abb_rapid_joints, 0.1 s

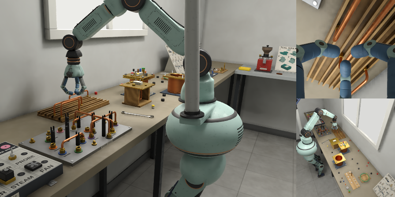R joints -18 38 87 -2 51 19, 525 174 950, -3 0 -100, 100 0 -3, 19, tips 0 -18 133, 15 9 132, -15 9 133. Torso joints 304. Base. Camera -363 1100 1306, 45 -85 -28, -88 -48 5
MoveAbsJ [-17.8,38.2,86.6,-1.6,51.2,18.8], vmax, fine, tool0;
g_MoveTo 19.4;
Set_thumb [0.0,-18.0,132.8];
Set_index [15.3,8.7,132.3];
Set_middle [-15.3,8.7,132.6];
Set_torso [303.5];
Set_base [0.0,0.0,0.0];

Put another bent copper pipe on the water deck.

MoveAbsJ [-13.5,40.7,82.1,-2.0,51.9,14.7], vmax, fine, tool0;
Set_thumb [0.0,-17.4,132.2];
Set_index [14.9,8.6,132.0];
Set_middle [-14.9,8.5,132.2];
